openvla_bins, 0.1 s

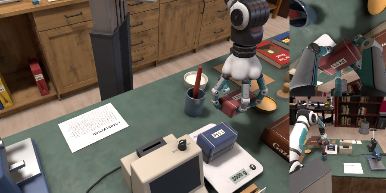R 279 11 707, 10 84 53, 51 42 -75, 63, tips 0 -36 147, 61 -20 147, 23 34 146, -23 34 146, -58 -20 146. Camera 629, -1 -76 -65

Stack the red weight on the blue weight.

117 133 116 128 128 128 77 128 128 128 128 128 128 128 128 128 128 128 128 128 128 128
